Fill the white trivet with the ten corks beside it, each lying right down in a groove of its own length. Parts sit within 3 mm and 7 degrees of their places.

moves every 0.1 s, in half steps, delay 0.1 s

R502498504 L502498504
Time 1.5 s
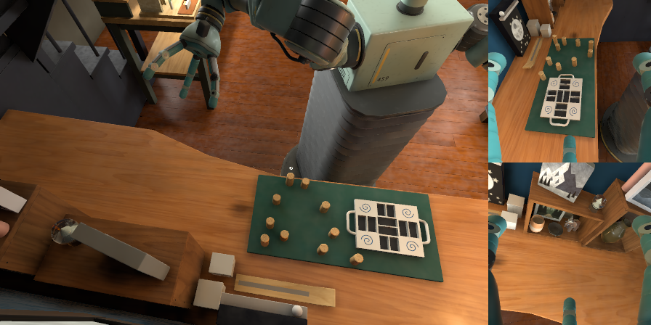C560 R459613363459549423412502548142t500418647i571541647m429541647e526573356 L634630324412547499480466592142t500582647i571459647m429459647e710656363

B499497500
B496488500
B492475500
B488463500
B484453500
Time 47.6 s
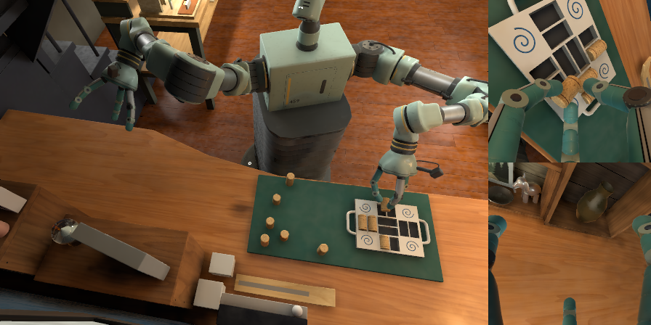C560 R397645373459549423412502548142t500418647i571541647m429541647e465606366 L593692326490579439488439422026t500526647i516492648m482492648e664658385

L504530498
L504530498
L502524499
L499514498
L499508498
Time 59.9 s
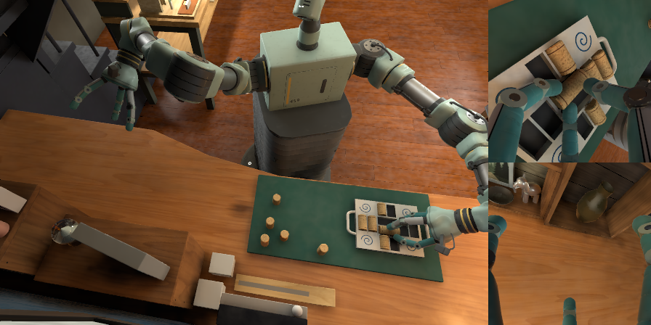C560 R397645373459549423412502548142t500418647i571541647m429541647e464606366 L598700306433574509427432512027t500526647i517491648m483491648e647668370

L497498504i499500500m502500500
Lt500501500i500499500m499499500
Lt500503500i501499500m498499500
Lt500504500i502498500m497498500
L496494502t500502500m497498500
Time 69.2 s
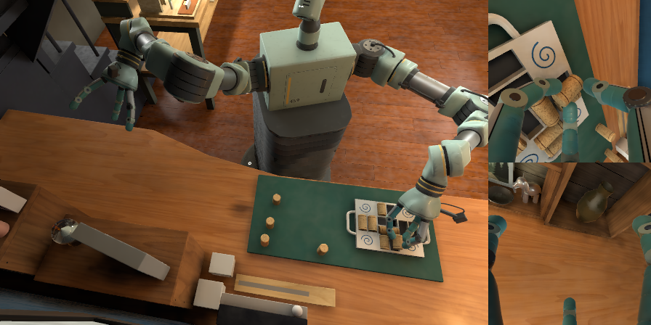C560 R397645373459549423412502548142t500418647i571541647m429541647e464606366 L597697300475579444506443418027t500526647i518492648m484491648e661666381

hold
L500506500497500499500
L501508502488500502500
L501510506479500503500
L502508508480500504500
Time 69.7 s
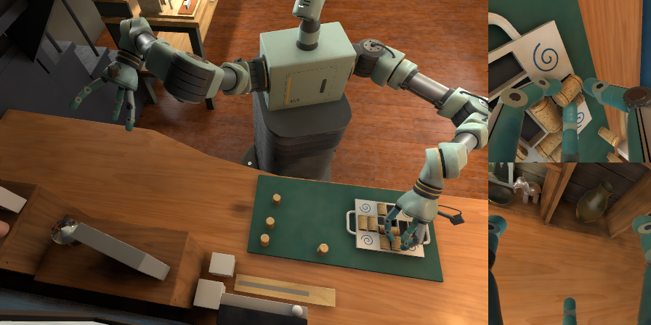C560 R397645373459549423412502548142t500418647i571541647m429541647e464606366 L597699299475577442506441419027t500526647i518492648m484491648e661667381

hold
hold
Li493500498
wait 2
L500500500i497500499m505500498
Li499500500m500501500
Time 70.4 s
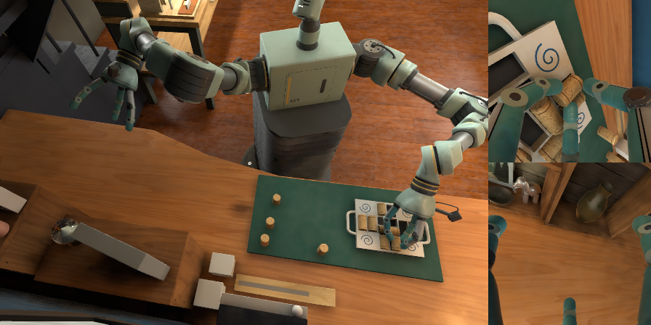C560 R397645373459549423412502548142t500418647i571541647m429541647e464606365 L597700300474572436507435424026t500526647i518493648m484492648e663671384

L501500497t500502500i501499500m499499500
Lt500503500i502498500m498498500
Lt500505500i504497500m497497500
L499500498t500501500
L499498498t500498500i504497500m497497500
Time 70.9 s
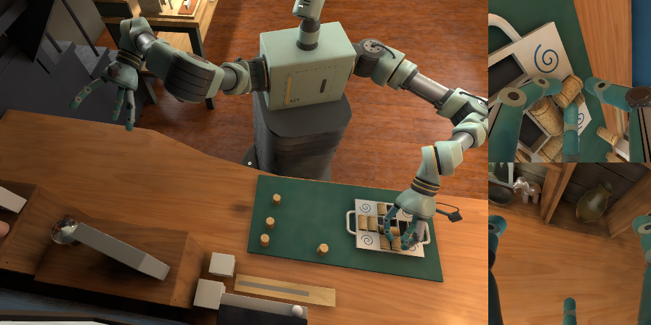C560 R397645373459549423412502548142t500418647i571541647m429541647e464606365 L597699300474572436507435424030t500529647i519492647m482492647e663671384

L500494500t500496500i504497501m496497501
L498482501501498502500i504497501
L494466501502496508500i504497501m496497501
L484448500509486525500i503498501m496498501
L473434497518474545500i503498500m496497500
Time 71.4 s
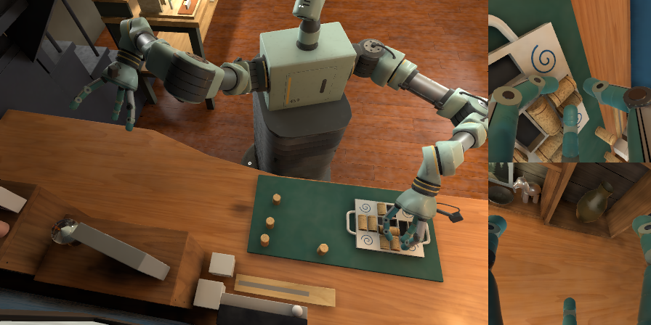C560 R397645373459549423412502548142t500418647i571541647m429541647e464606366 L597698299474572436508436424034t500526647i523489647m479489647e663670383

L456432494531462565500i500498499m499498499
L439438492542454577500m500499499
L424450489552450583500i498499499
L409462488558448582500m501500500
L399474487565448581500
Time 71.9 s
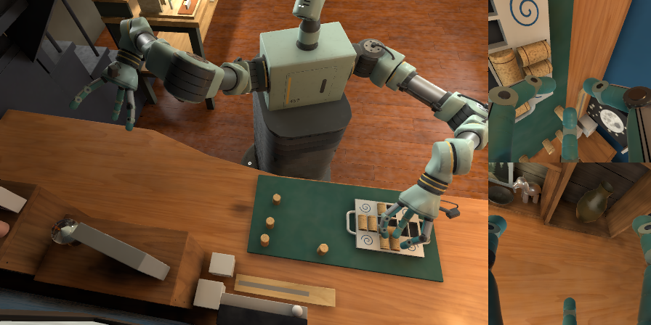C560 R397645373459549423412502548142t500418647i571541647m429541647e464606366 L588687298460571443547462420037t500526647i524487647m477487647e658670378

L393484488569448576500
L392492491576450572500
L395500491580450568500
L400506493586450562500
L408512494590452556500
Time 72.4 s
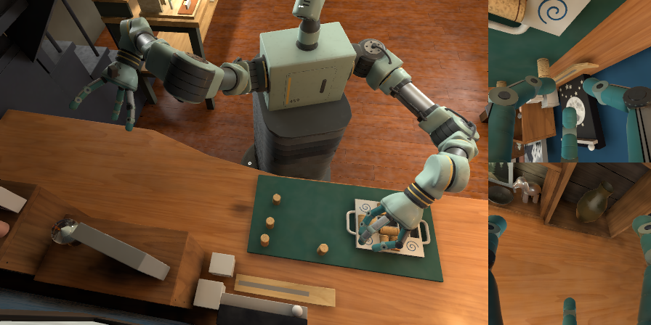C560 R397646373459549423412502548142t500418647i571541647m429541647e464606366 L568684295441569458575528440037t500526647i523487647m477487647e643675368

L422518495595452548500
L437520498594456542500
L457518501581462531500
L474516503562472521500
L489510504539482513500
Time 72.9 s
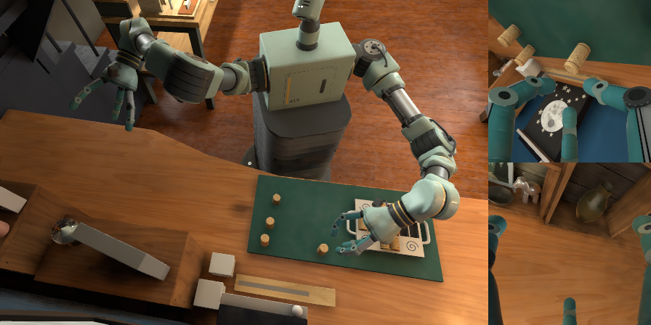C560 R397646373459549423412502548142t500418647i571541647m429541647e464606366 L553687295428567480569573495037t500526647i523487647m477487647e628679361

hold
hold
hold
hold
L499510503
L496524502
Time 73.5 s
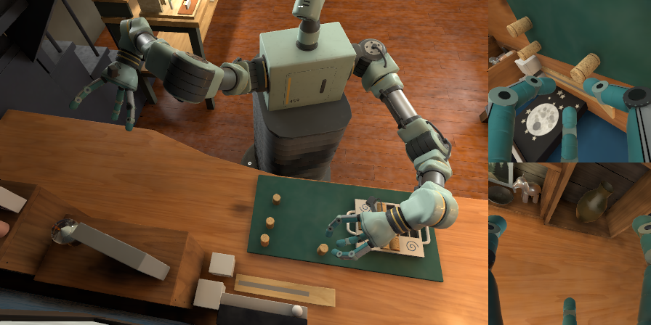C560 R397646373459549423412502548142t500418647i571541647m429541647e464606366 L551689295426566485564576513037t500526647i523487647m477487647e625679360

L491546500
L487560500
L487558500
L489546501
L494526501
